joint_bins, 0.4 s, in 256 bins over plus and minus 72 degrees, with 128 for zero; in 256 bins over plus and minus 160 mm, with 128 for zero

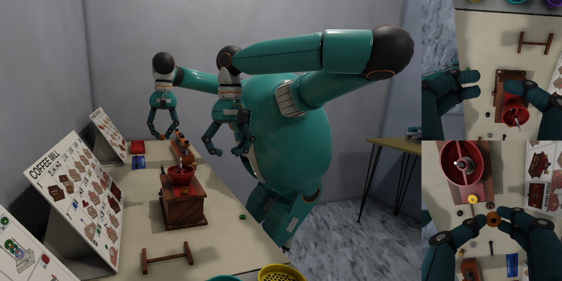R joints 118 28 -71 84 97 -95 85, 467 71 258, 4 0 -100, 100 -5 4, 13, tips 0 -15 145, 12 15 146, -12 15 146. L joints 93 112 -61 135 -69 86 48, 327 341 252, 1 1 -100, 100 1 1, 28, tips 0 23 129, 12 -22 130, -12 -22 130. Torso joints 429. Base. Camera 545 916 442, -28 -93 -24, -96 28 2

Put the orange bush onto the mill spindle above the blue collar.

131 118 129 125 128 128 132 0 128 128 128 128 128 128 128 128 128 128 128 128 128 128 128 128 57 128 128 128 128 128 128 128 128 128 128 128 128 128
